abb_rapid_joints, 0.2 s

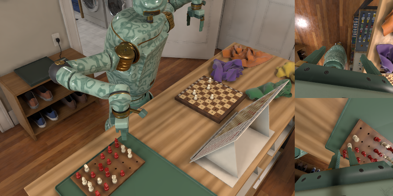R joints 83 117 -64 117 136 -107 7, 321 -543 877, 0 1 -100, 50 -86 -1, 24. L joints 125 113 -69 140 -136 161 -157, 263 428 947, 1 0 -100, 89 -46 1, 110. Torso joints 153. Base. Camera 742 -1084 1630, -38 67 -64, 88 47 -3
T_ROB_R: MoveAbsJ [83.4,116.7,-63.9,117.4,135.9,-106.9,6.8], vmax, fine, tool0;
T_ROB_R: g_MoveTo 24.4;
T_ROB_L: MoveAbsJ [124.9,113.2,-69.0,140.2,-135.7,160.6,-156.7], vmax, fine, tool0;
T_ROB_L: g_MoveTo 110.0;
Set_torso [152.8];
Set_base [0.0,0.0,0.0];

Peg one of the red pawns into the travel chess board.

T_ROB_R: MoveAbsJ [87.5,120.2,-69.9,111.4,134.4,-106.9,-3.4], vmax, fine, tool0;
T_ROB_L: MoveAbsJ [124.9,113.2,-69.0,140.2,-135.7,160.5,-156.6], vmax, fine, tool0;
